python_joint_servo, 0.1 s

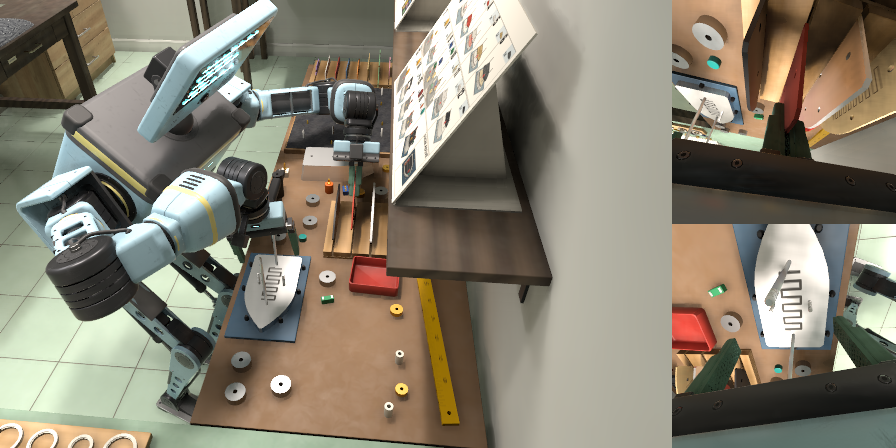R joints 152 39 -97 124 -72 78 148, 420 -105 119, 8 14 -99, -89 -43 -13, 106. L joints 107 57 -54 117 99 -78 -13, 502 179 107, 17 -56 -81, 95 32 -2, 2. Torso joints 255. Base. Camera 865 -768 862, -31 70 -65, 92 39 -1
right.servo_j([2.660, 0.675, -1.696, 2.167, -1.249, 1.360, 2.578])
right.gripper.move(0.106)
left.servo_j([1.860, 0.990, -0.937, 2.047, 1.722, -1.358, -0.231])
left.gripper.move(0.002)
torso.move(0.255)
base.move(0.000, 0.000, 0.000)

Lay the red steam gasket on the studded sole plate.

right.servo_j([2.647, 0.782, -1.605, 2.178, -1.256, 1.299, 2.364])
right.gripper.move(0.110)
left.servo_j([1.939, 0.948, -0.886, 2.042, 1.801, -1.395, -0.034])
left.gripper.move(0.000)
